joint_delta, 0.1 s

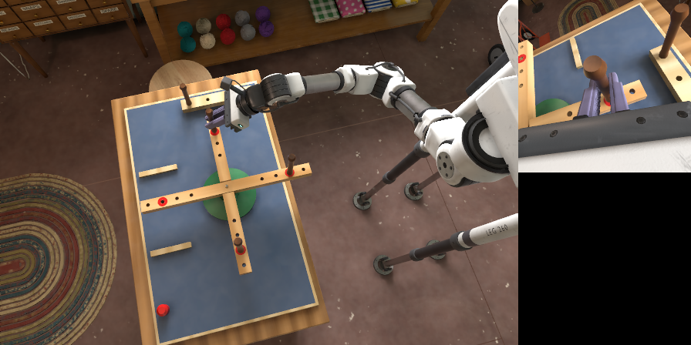R joints 91 62 -74 110 -128 61 23, 787 -310 129, 80 -8 -59, -16 -98 -8, 14. Torso joints 637. Base. Camera 756 177 1062, -7 -31 -95, -97 22 0

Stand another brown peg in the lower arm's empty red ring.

R502492495499497494498487
